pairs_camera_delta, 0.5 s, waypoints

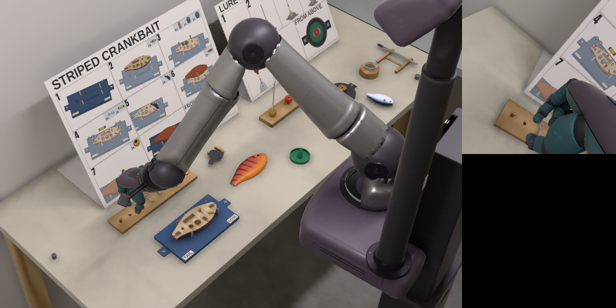R -236 124 1742, -3 68 74, -72 -53 45, 7, tips 15 31 125, 16 62 126, 6 44 74, -10 40 66, -21 39 60. Base. Camera 1408, 1 -70 -71

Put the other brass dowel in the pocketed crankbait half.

position x=-31 y=+15 z=+9 rotation rx=+0.5 ry=-0.6 rz=+0.5 thumb thumb_x=+0 thumb_y=+0 thumb_z=+0 index index_x=+0 index_y=+0 index_z=+0 middle middle_x=+0 middle_y=+0 middle_z=-1 ring ring_x=+0 ring_y=+0 ring_z=+0 little little_x=+1 little_y=+0 little_z=-1
